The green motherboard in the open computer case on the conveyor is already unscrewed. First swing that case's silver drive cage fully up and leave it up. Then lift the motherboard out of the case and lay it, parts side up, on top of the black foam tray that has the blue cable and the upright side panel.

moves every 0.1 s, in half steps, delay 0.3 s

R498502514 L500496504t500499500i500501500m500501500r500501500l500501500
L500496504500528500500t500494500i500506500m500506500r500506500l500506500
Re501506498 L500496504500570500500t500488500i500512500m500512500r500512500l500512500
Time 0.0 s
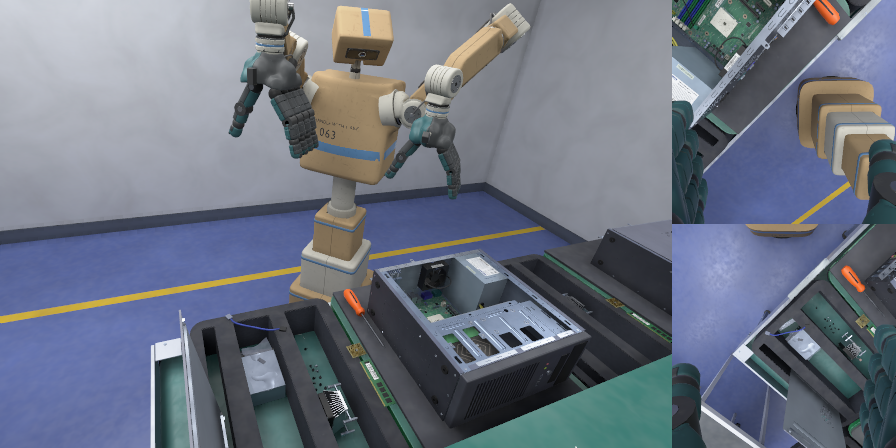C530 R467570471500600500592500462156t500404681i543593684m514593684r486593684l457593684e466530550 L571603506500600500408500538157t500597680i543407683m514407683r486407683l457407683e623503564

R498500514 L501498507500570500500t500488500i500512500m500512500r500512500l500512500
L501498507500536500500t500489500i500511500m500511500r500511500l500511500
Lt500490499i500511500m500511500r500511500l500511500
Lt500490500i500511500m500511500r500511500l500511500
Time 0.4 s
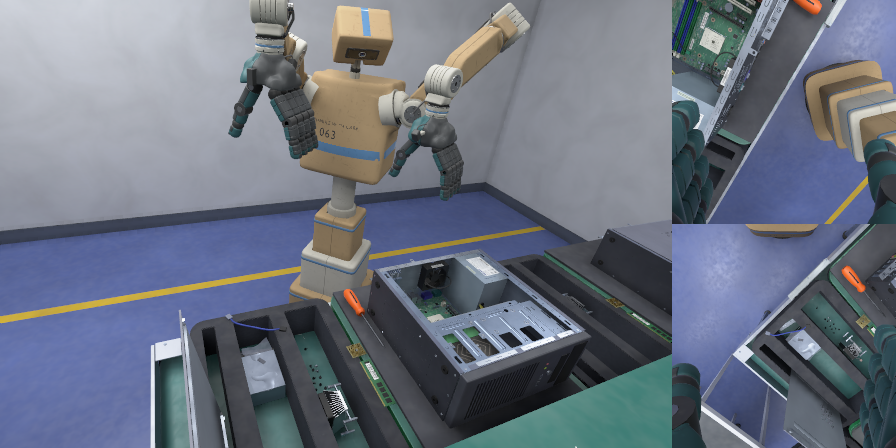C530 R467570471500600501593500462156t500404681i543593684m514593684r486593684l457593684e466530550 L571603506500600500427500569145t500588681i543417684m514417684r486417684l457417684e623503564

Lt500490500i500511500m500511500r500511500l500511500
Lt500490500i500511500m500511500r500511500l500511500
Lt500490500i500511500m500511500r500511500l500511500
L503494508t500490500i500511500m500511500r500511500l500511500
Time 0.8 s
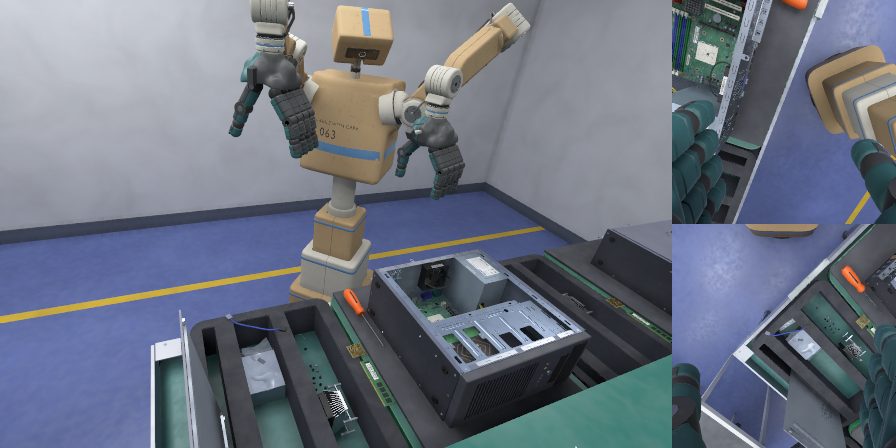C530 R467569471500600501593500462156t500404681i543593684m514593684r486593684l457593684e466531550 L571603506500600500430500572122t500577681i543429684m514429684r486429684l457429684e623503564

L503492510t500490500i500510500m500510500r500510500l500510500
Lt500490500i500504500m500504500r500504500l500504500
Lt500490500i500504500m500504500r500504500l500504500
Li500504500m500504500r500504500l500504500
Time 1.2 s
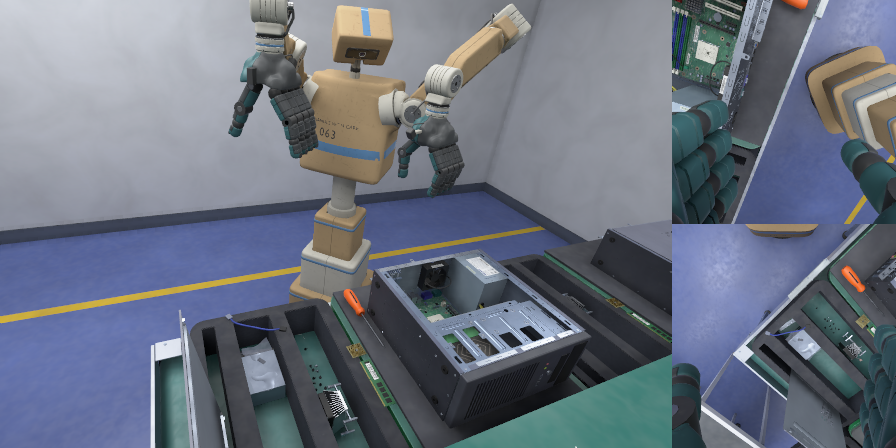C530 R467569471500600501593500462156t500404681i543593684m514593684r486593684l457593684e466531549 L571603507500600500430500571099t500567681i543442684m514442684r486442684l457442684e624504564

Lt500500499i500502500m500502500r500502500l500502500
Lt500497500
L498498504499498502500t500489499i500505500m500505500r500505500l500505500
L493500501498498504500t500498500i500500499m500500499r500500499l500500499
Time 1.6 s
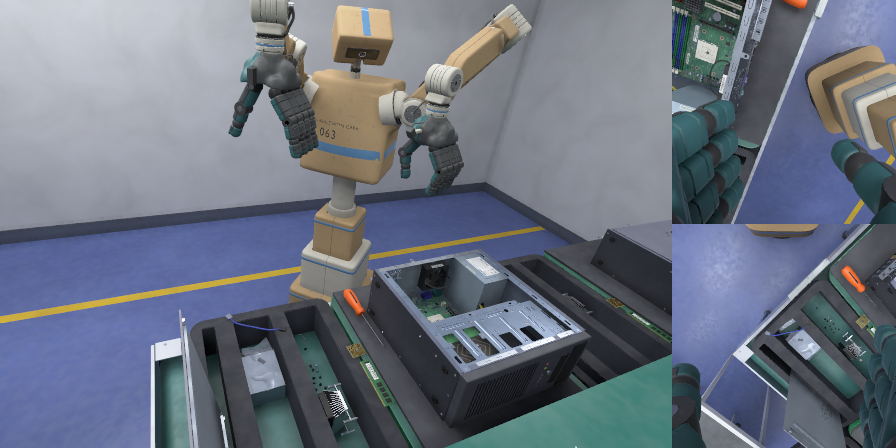C530 R467569471500600501593500462156t500404681i543593684m514593684r486593684l457593684e466531549 L571603507500600500430500571087t500559681i543446684m514446684r486446684l457446684e624504564

L485504500497496507500t500493500i500503500m500503500r500503500l500503500
L478506500498494510500t500503500i500498500m500498500r500498500l500498500
L473508498497492514500
L468508494495490517500
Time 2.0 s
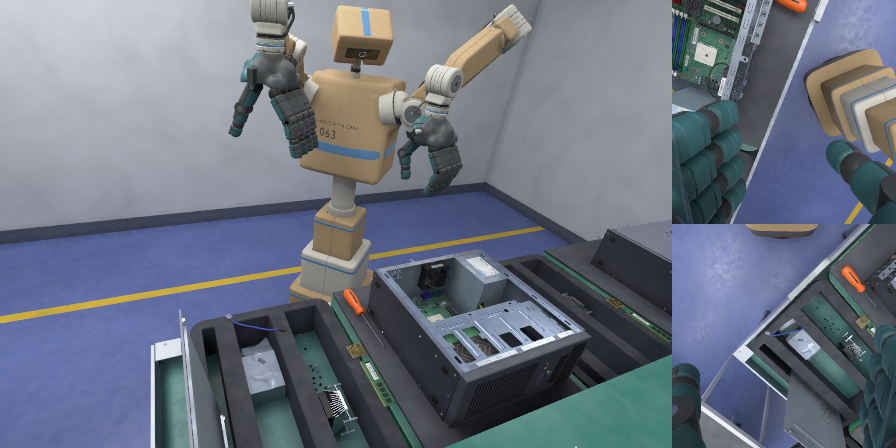C530 R467569471500600501593500462156t500404681i543593684m514593684r486593684l457593684e466531549 L570604506497600499429499570081t500555681i543448683m514448683r486448683l457448683e624504564

L462510493496488520500
L458510492497484524500t500501500
L453508487496482526500
Re504500502 L450506486495480528500
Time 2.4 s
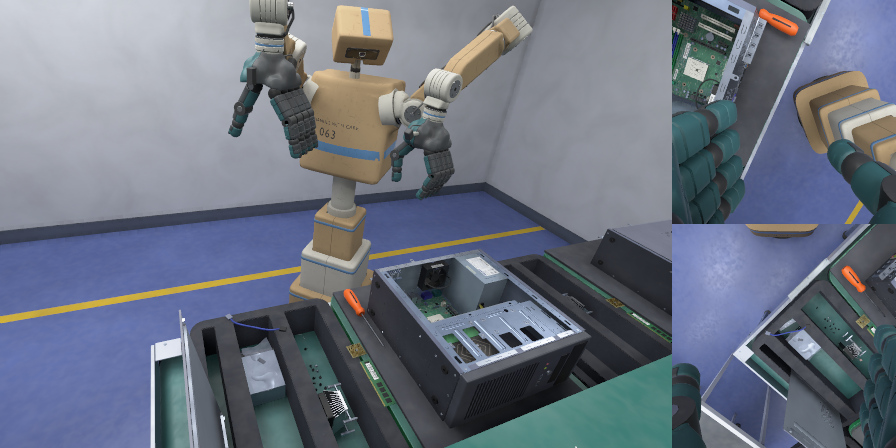C530 R467569471500600501593500462156t500404681i543593684m514593684r486593684l457593684e466531549 L562606504486599497424491565084t500556681i543447684m514447684r486447684l457447684e624505562

L447504483496478531500
L443500481496474535500
L445496476496472537500
L449490473495468539500
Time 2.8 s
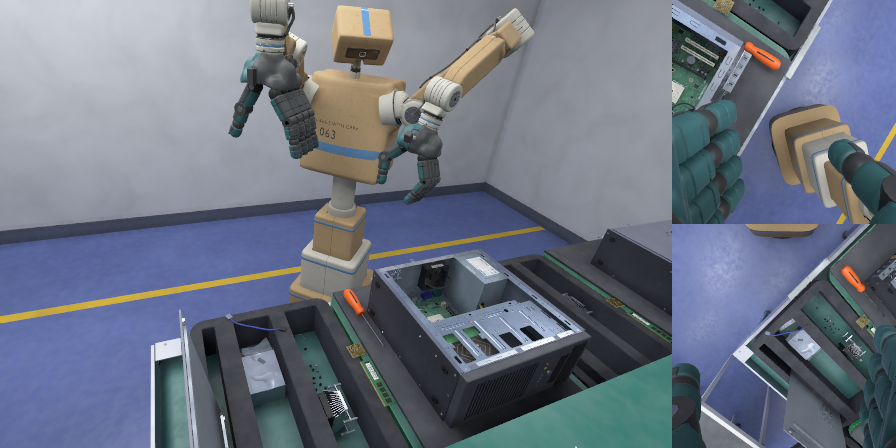C530 R467569471500600501593500462156t500404681i543593684m514593684r486593684l457593684e466530550 L551609500467594491419477554084t500557681i543447684m514447684r486447684l457447684e625506559

L450486469496466542500
L456482465497464544500
L465478460499460545500
L472472456501456546500
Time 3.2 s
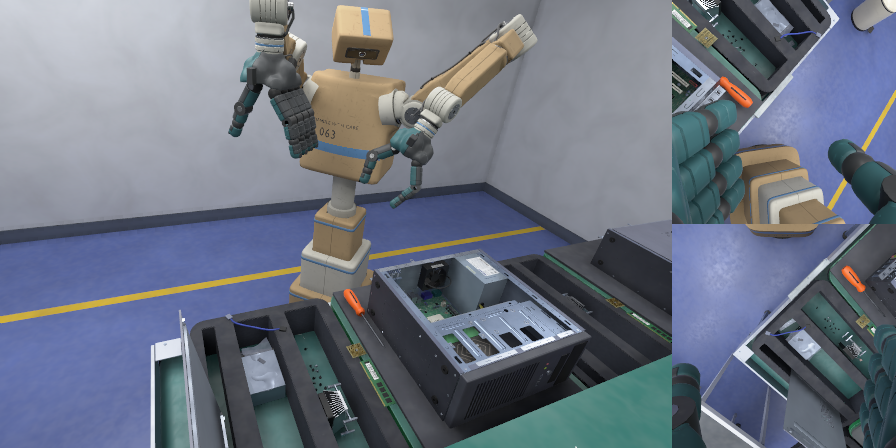C530 R467569471500600501592500462156t500404681i543593684m514593684r486593684l457593684e466531550 L539607493446581479418455535084t500557681i543447684m514447684r486447684l457447684e628510556

Re504500502 L485470453501454546500
L497468449500452548500
L510464448500450548500
L526462446498450547500e529542488
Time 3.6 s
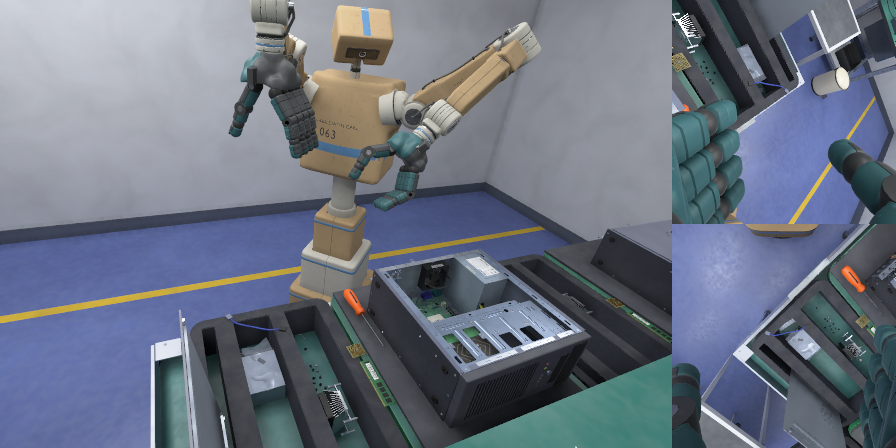C530 R467570470500600501593500462156t500404681i543593684m514593684r486593684l457593684e466530550 L532603482432562460430429511084t500557681i543447684m514447684r486447684l457447684e630515553

L542460446496450546500e535548488
Re502504501 L556458447494448547500e535550495
Re504500502 L573452448489448543500e534548496
Re504498502 L587444451482448538500e537556500
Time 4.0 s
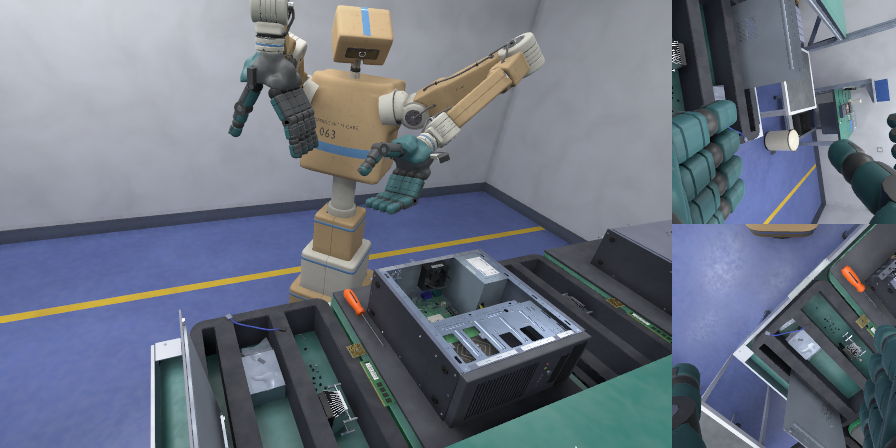C530 R467569471500600501592500462156t500404681i543593684m514593684r486593684l457593684e466531550 L536596468434538435458410490084t500557681i543447684m514447684r486447684l457447684e636522550

Re504498502 L602436457476446531500e543566505
Re504498502 L609434465472448521500e546580508
Re504498502 L607436475470452509500e545590507
Re506498502 L597446485474456500500e540596508
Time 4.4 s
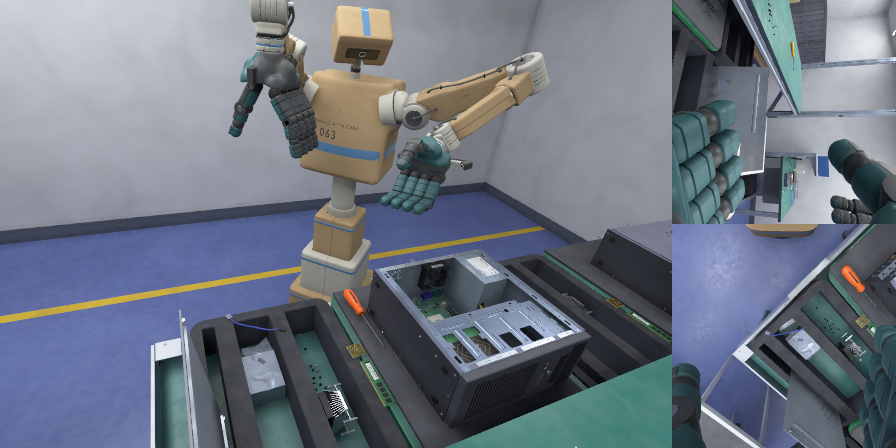C530 R467569470500600501593500462156t500404681i543593684m514593684r486593684l457593684e466531550 L551587457453516413487401489084t500557681i543447684m514447684r486447684l457447684e642531550

Re506498502 L587458492481460494500e533604505
Re506498502 L577470497488462493500e526612500
Re506498502 L572484499494464493500
Re506498502 L568498497500466494500
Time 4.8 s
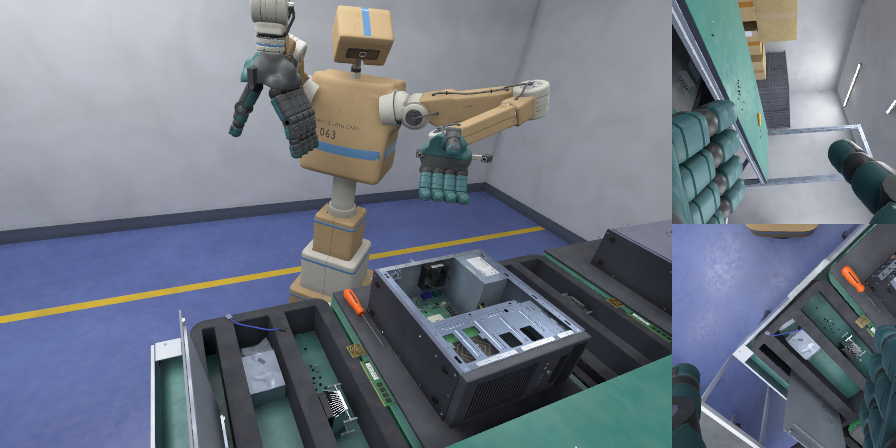C530 R468569471500600501593500462156t500404681i543593684m514593684r486593684l457593684e466531549 L572576450484496401494400505084t500557681i543447684m514447684r486447684l457447684e651548551

Re503506499 L566512497508468497500
Re500514496 L561526494514470503500
Re500514496 L552540493520470508500
Re500514496 L545552490523472512500
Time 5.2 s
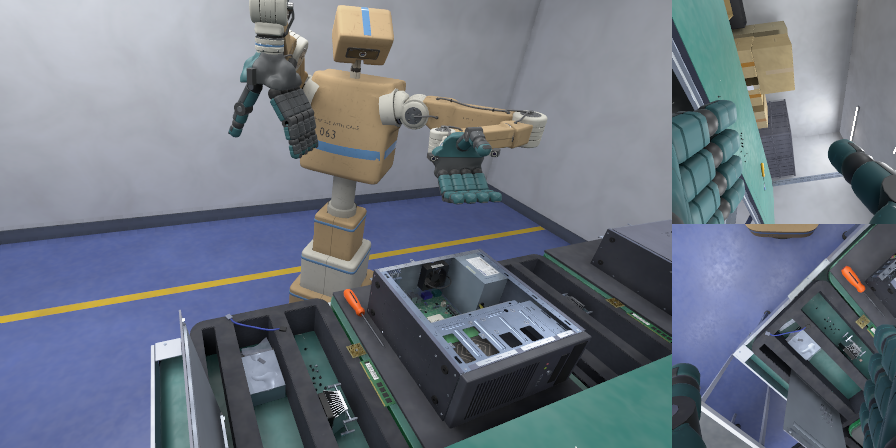C530 R467569471500600501593500462156t500404681i543593684m514593684r486593684l457593684e466529550 L589576448512497401487401501084t500557681i543447684m514447684r486447684l457447684e655573550

L534560490526476515500
L525568491529480518500
L513570494531484519500
L501570498530486521500
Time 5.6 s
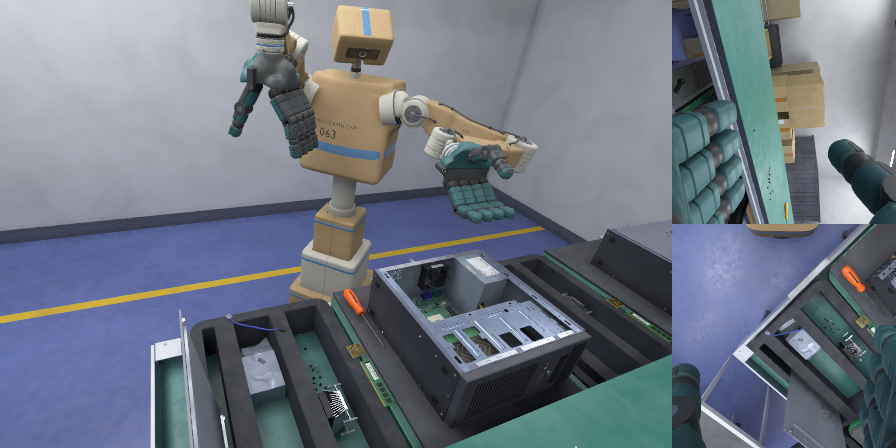C530 R467569470500600501593500462156t500404681i543593684m514593684r486593684l457593684e466530550 L600588446532516406496402482084t500557681i543447684m514447684r486447684l457447684e649594546

L491568501530490521500
L483564504531492519500
L478558506528494516500
Re506500502 L473552508526498515500
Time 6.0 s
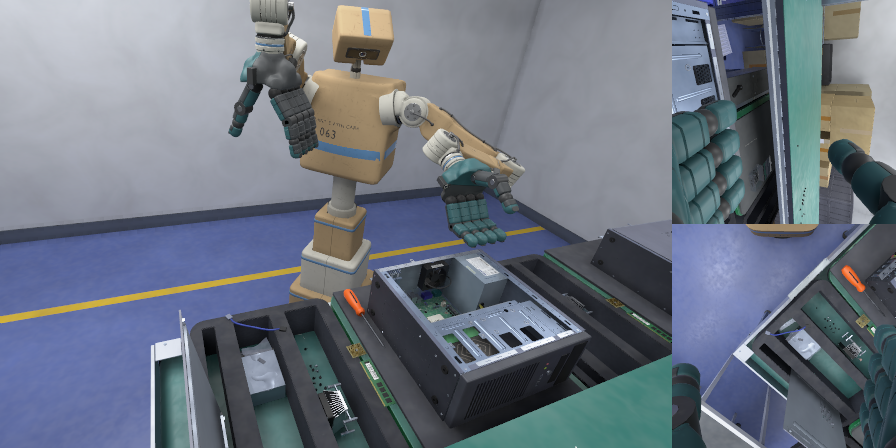C530 R467569470500600501593500462156t500404681i543593684m514593684r486593684l457593684e466531550 L601605444536542417513409460084t500557681i543447684m514447684r486447684l457447684e641607540

Re506500502 L473544508523498513500
Re503506499 L475534509519500512500
Re497514497 L477528510516500509500
L479520509512500507500
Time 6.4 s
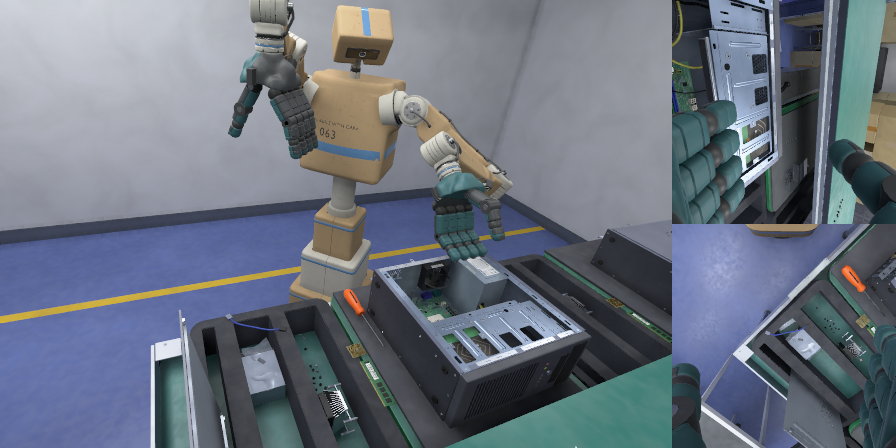C530 R467570470500600501593500462156t500404681i543593684m514593684r486593684l457593684e467529550 L596618445533561428524421444084t500557681i543447684m514447684r486447684l457447684e633614536

L484512508510502506500
L489504506
L497498503502500501500
hold
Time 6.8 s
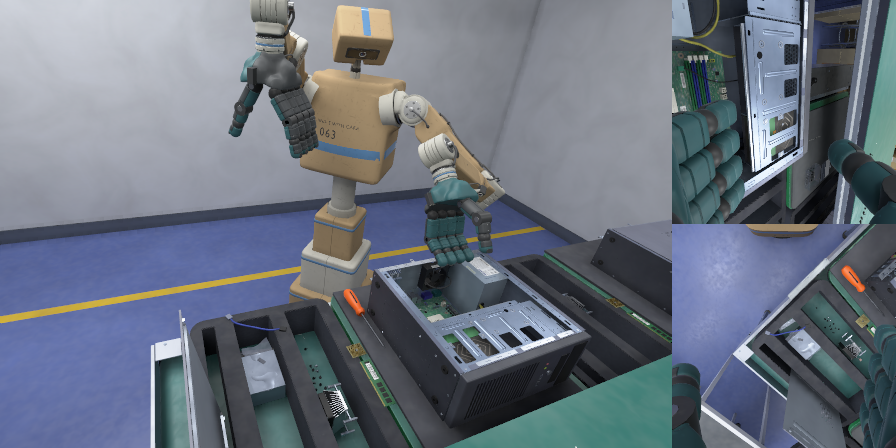C530 R467569470500600501593500462156t500404681i543593684m514593684r486593684l457593684e466530550 L591624447529570435528428436084t500557681i543447684m514447684r486447684l457447684e628617534

hold
L500496504
hold
L502500501
L510516487496500498500
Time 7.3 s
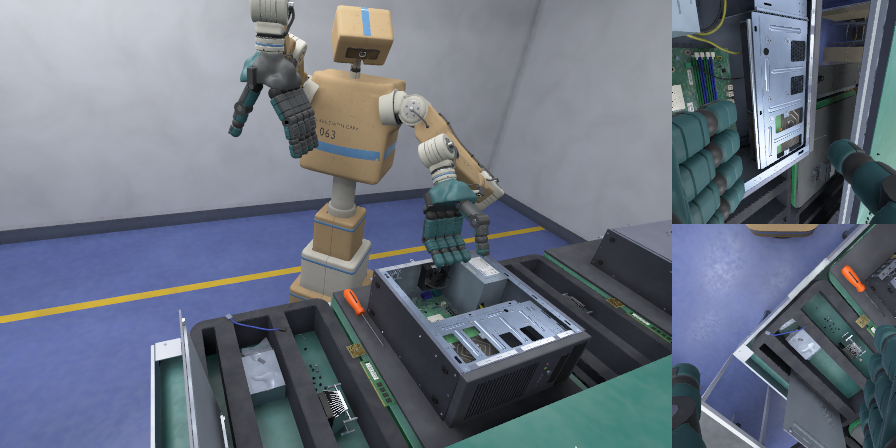C530 R467569470500600501593500462156t500404681i543593684m514593684r486593684l457593684e466531550 L591624447529571435529429435084t500557681i543447684m514447684r486447684l457447684e628618533

L519536469494500498500
L528556453491498496500
L530568447491498496500
L524578458491500496500
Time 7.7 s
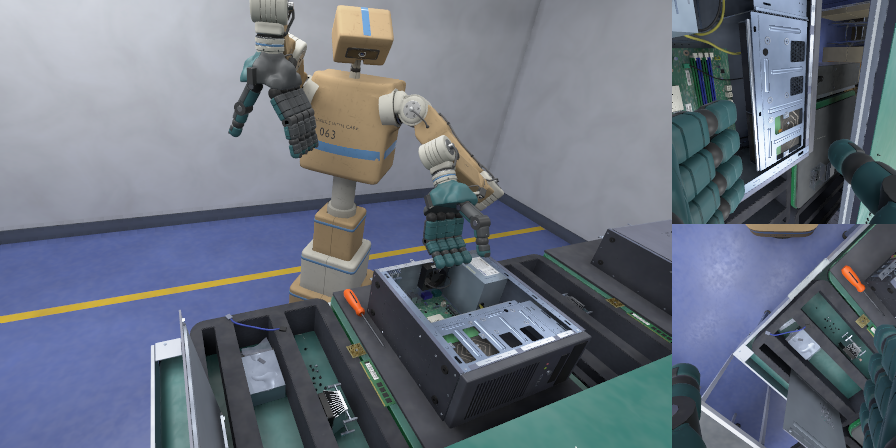C530 R467569470500600501593500462156t500404681i543593684m514593684r486593684l457593684e466531550 L592627445529570434528428436084t500557681i543447684m514447684r486447684l457447684e628620535

R497502518e505500504 L518582473493500497500
Re506500502 L507584488
L506578491
L510560480
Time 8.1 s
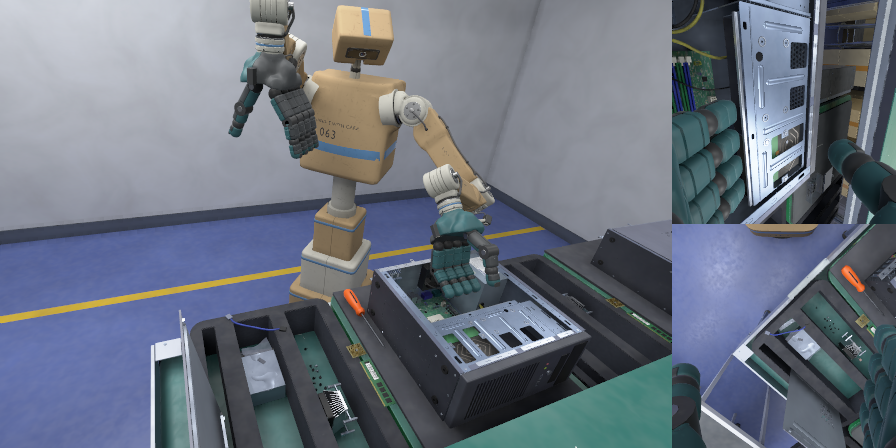C530 R467569470500600501593500462156t500404681i543593684m514593684r486593684l457593684e466530550 L598643434531565431527424440084t500557681i543447684m514447684r486447684l457447684e623630541

L514540465
L517516457
L517492464
L509460482
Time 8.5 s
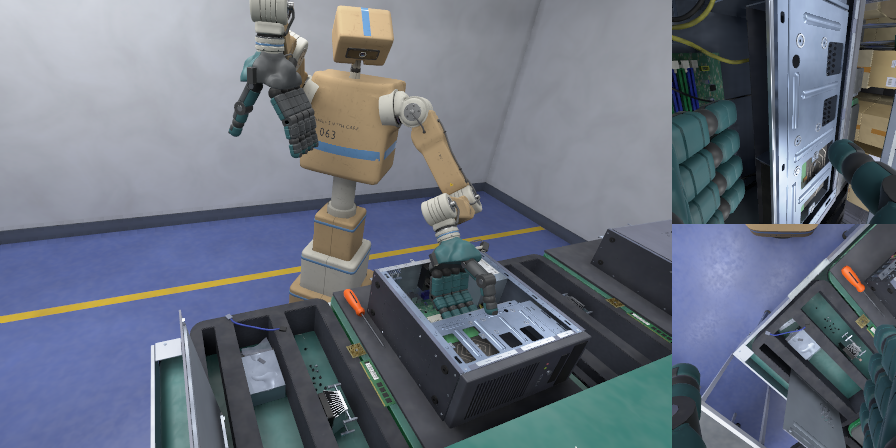C530 R467569471500600501593500462156t500404681i543593684m514593684r486593684l457593684e466530550 L600658430532565431527424441084t500557681i543447684m514447684r486447684l457447684e618636544

L502436501
R498502521 L498416506
L498406504
L504408495i500504500m500504500r500504500l500504500
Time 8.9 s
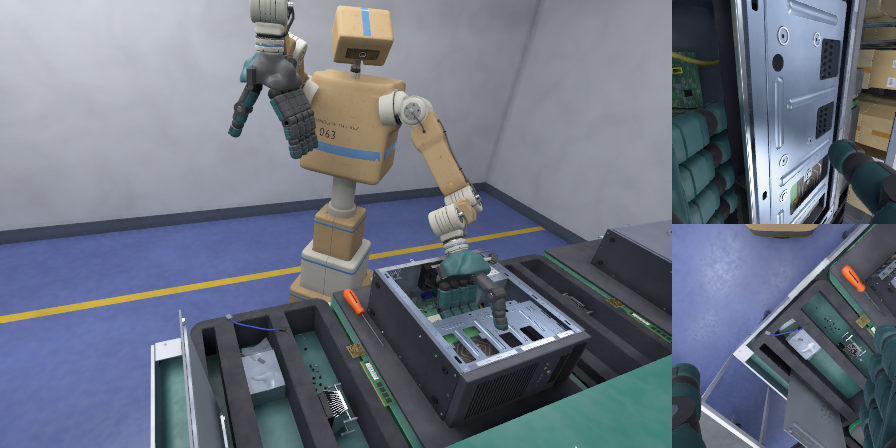C530 R467569470500600501593500462156t500404681i543593684m514593684r486593684l457593684e466530550 L603657423532565431527424441087t500557681i543444684m514444684r486444684l457444684e620632540

L508416486m500504500r500504500l500504500
L512416477m500505500r500505500l500505500
L514420471m500505499r500505499l500505499
L518428466i500504499m500505499r500505499l500505499
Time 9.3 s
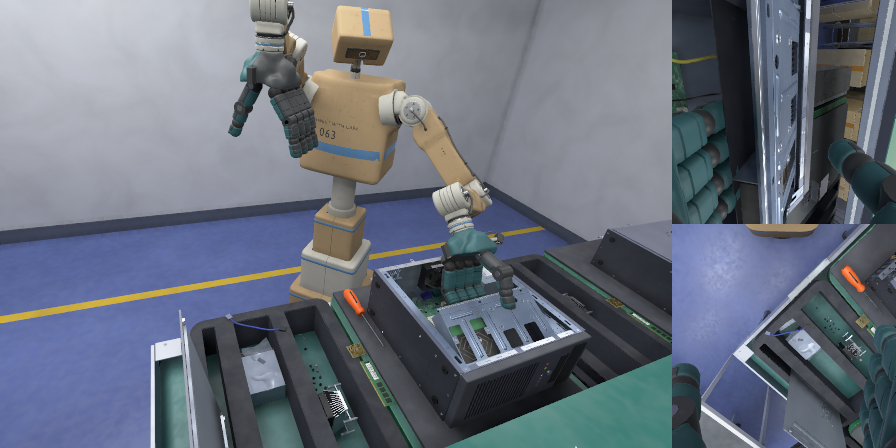C530 R467569471500600501593500462156t500404681i543593684m514593684r486593684l457593684e466530550 L603641423532565431526424441087t500557681i543444684m514444684r486444684l457444684e624623534

L518440466
L515456469l500504500
L511470479i500501500m500503500r500503500
L506484491m500501500r500501500l500502500
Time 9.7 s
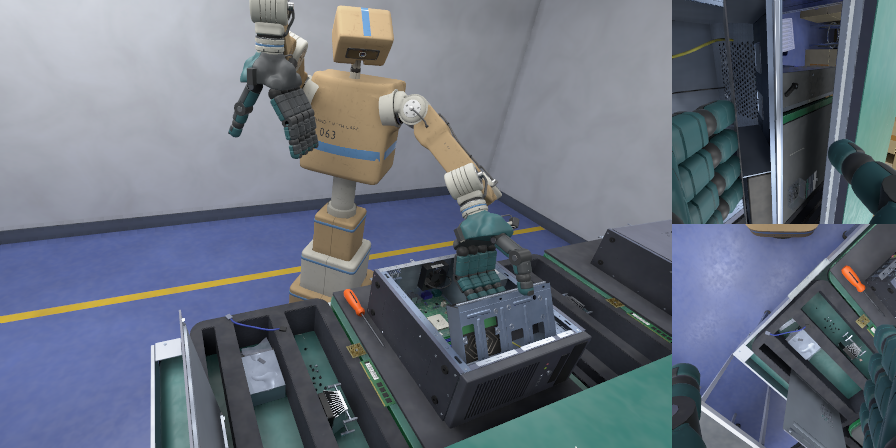C530 R467569470500600501593500462156t500404681i543593684m514593684r486593684l457593684e466530550 L606627416531565431527424441084t500557681i543446683m514446683r486446683l457446683e624614527

Li500498501m500498501r500499501l500499501
Lr500498501l500498501
hold
Li500499500m500499500r500499500l500499500
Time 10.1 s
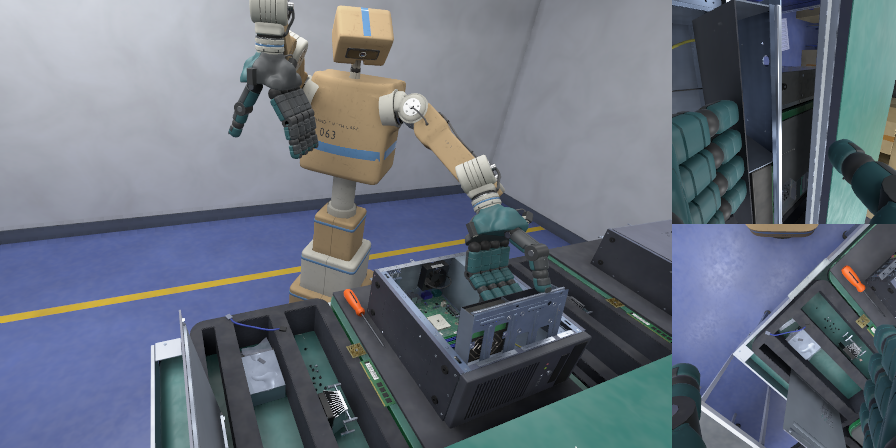C530 R467569470500600501593500462156t500404681i543593684m514593684r486593684l457593684e467529550 L608622412531565431527424441082t500557681i543448683m514448683r486448683l457448683e623611524

L498496504
L497496503
hold
hold
hold
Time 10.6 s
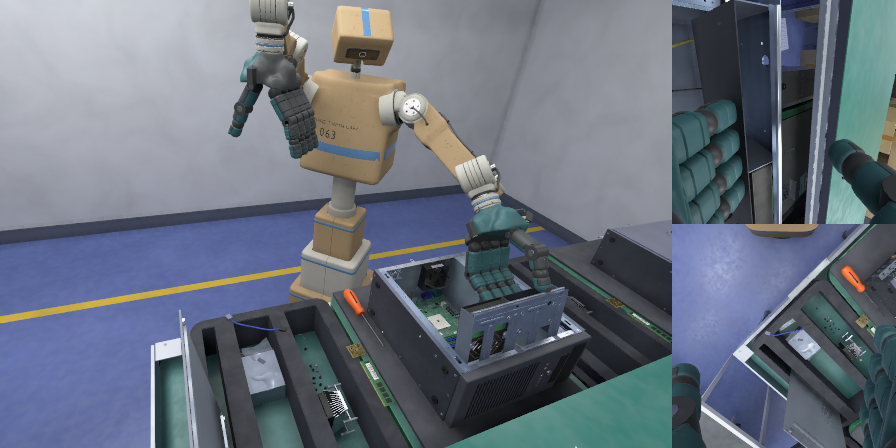C530 R467569470500600501593500462156t500404681i543593684m514593684r486593684l457593684e466529550 L608622412532565431527424441085t500557681i543446684m514446684r486446684l457446684e623612525

L489498526502500501500t500496500i500504500m500504500r500504500l500504500
L480502550504500502500t500491500i500509500m500509500r500509500l500509500
L470506574507500503500t500488500i500512500m500512500r500512500l500512500
L498496506500500500500t500488500i500512500m500512500r500512500l500512500
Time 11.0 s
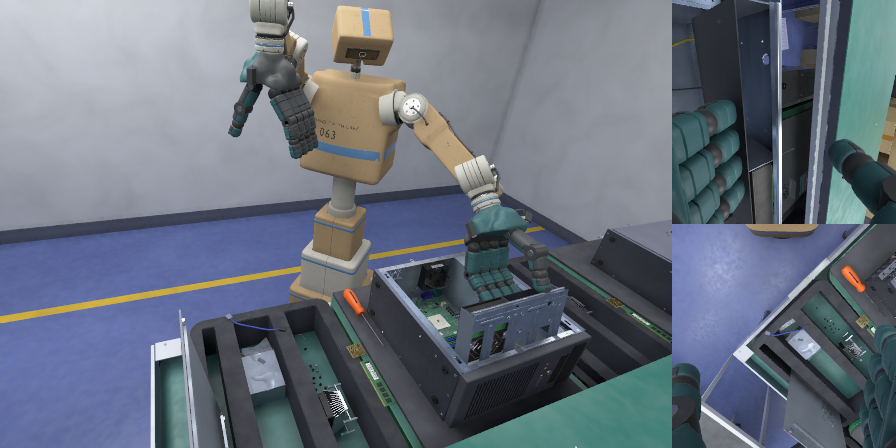C530 R467569470500600501593500462156t500404681i543593684m514593684r486593684l457593684e466529550 L608622412532565431527424441085t500557681i543446684m514446684r486446684l457446684e623612525

L511490472t500488500i500512500m500512500r500512500l500512500
Lt500499500i500501500m500501500r500501500l500501500
Lt500496499i500501499m500501499r500501499l500501499
Lt500496499i500501499m500501499r500501499l500501499
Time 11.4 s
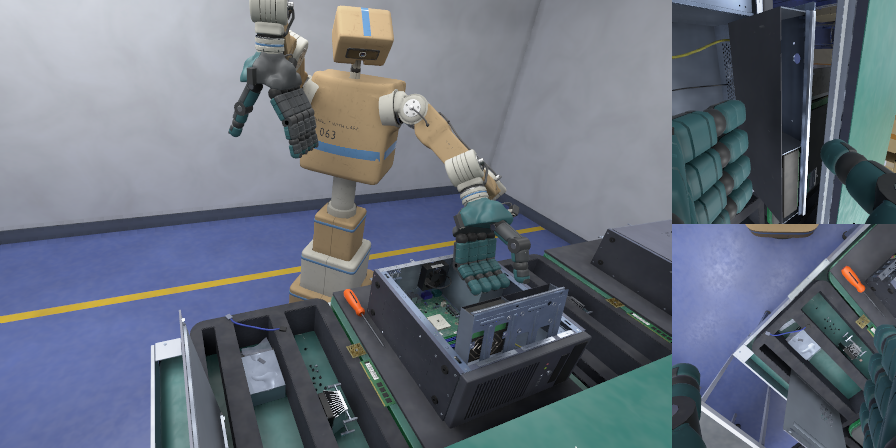C530 R467569471500600501592500462156t500404681i543593684m514593684r486593684l457593684e466529550 L606622417531565431527424440063t500547681i543458684m514458684r486458684l457458684e624613526

Lt500495499i500503499m500503499r500503499l500503499
Lt500487497i500506499m500506499r500506499l500506499
Lt500498500i500502500m500502500r500502500l500502500
Lt500495499i500501500m500501500r500501500l500501500
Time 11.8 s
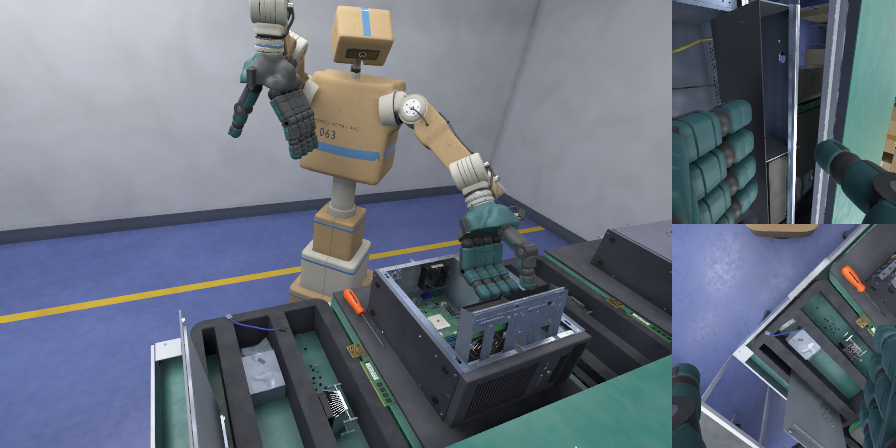C530 R467570470500600501593500462156t500404681i543593684m514593684r486593684l457593684e467529550 L606623416531566431527425440056t500543680i543461683m514461683r486461683l457461683e624613526

Lt500484496i500507499m500507499r500507499l500507499
R485502516498504499500 L496496516t500499501i500500501m500500501r500500501l500500501
R464500509494510498500 L488498534502500501500t500489498i500505500m500505500r500505500l500505500
R436498504491516494500e448536485 L479504556506500502500t500507502i500498501m500498501r500498501l500498501
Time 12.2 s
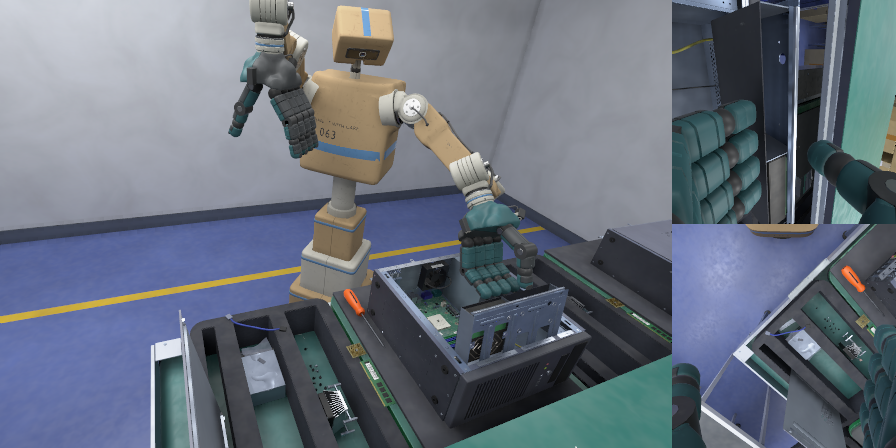C530 R467569470500600501593500462156t500404681i543593684m514593684r486593684l457593684e467529550 L606623416531566431527425440046t500536679i543464683m514464683r486464683l457464683e624613526

R412498499488520493500e430544480 L470514574510500502500t500507502
R398504497488524493500e431538494 L468534578514500502500
R397502499488526493500e441518502 L477558568520498499500
R399502504487526495500e441518502 L488580551522496498500
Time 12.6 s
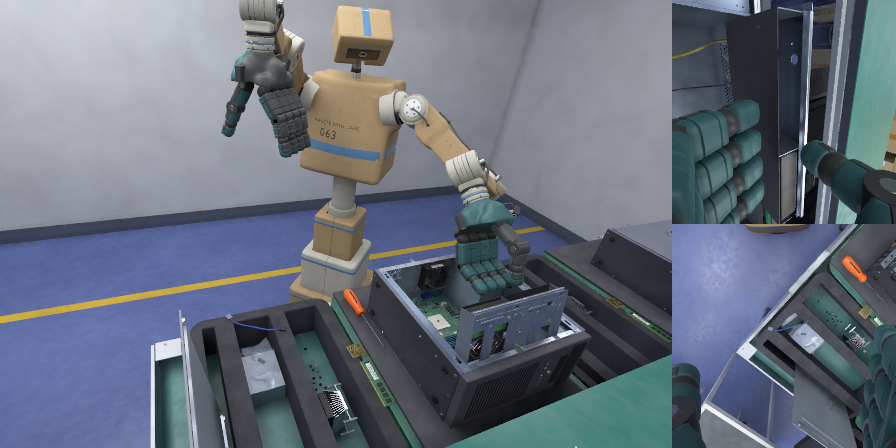C530 R458568468502600497589497454156t500404681i543593684m514593684r486593684l457593684e457534549 L603624425530568433528426438037t500530679i543467683m514467683r486467683l457467683e627614530

R398502506486526497500e442516505 L495590535523498496500
R395506509488528497500e442518509 L498596527524498495500
R391504514488528497500e443514512 L498594525524498495500
R390506520488526497500e444516510 L497592524522498494500
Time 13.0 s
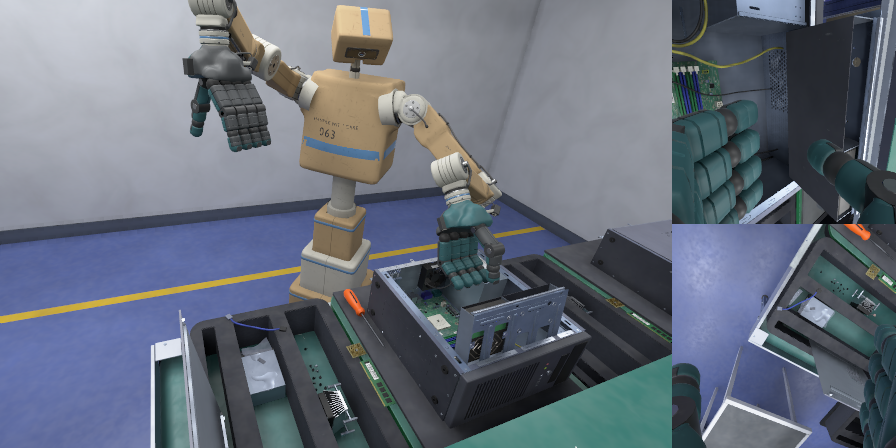C530 R436569465505599487578488439156t500404681i543593684m514593684r486593684l457593684e443538549 L599638437532576443528435429045t500537680i543466683m514466683r486466683l457466683e624623534

R391508525489526500500 L498588521520498493500
R392506527489528500500 L502576516515498495500
R390508531489528500500 L508564507509498495500
R405506533491524501500 L510548502
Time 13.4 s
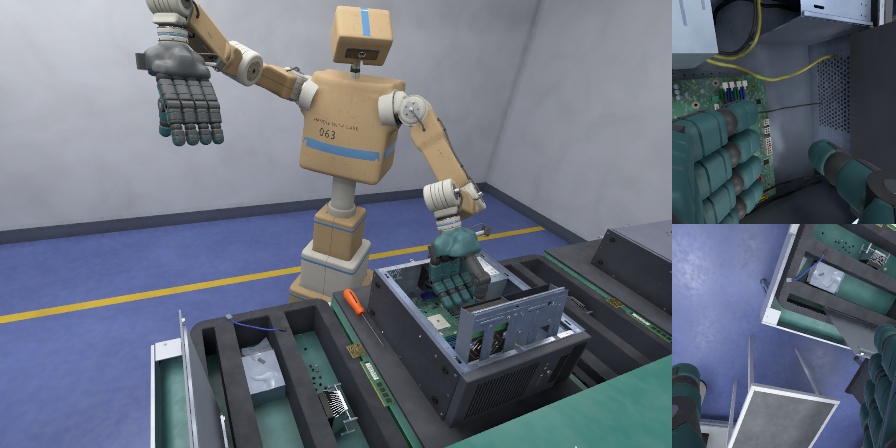C530 R412570466504597478564480426156t500404681i543593684m514593684r486593684l457593684e429544552 L598659442536583457526447419045t500537680i543466683m514466683r486466683l457466683e614633537

R426504528495520502500 L506538500502500496500
R457502521497512503500 L504524502
R486500514
R500500511
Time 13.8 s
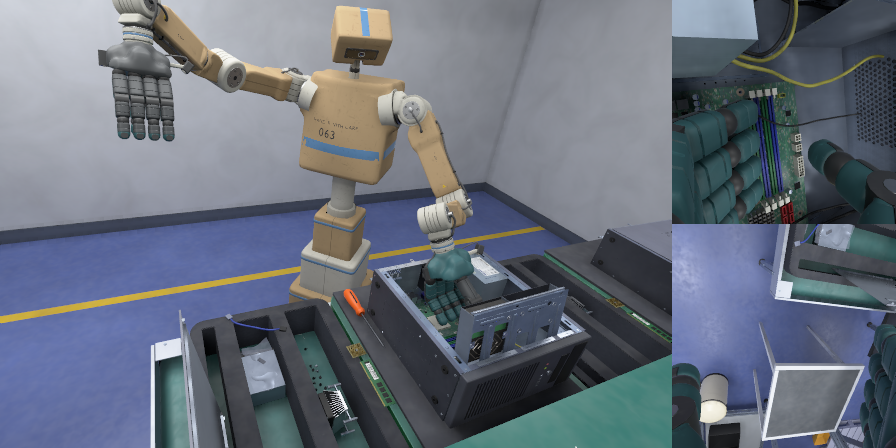C530 R390571470500596471549475416156t500404681i543593684m514593684r486593684l457593684e418548557 L600673443539584463525451416045t500537680i543466683m514466683r486466683l457466683e610638539

hold
hold
R501500509
hold
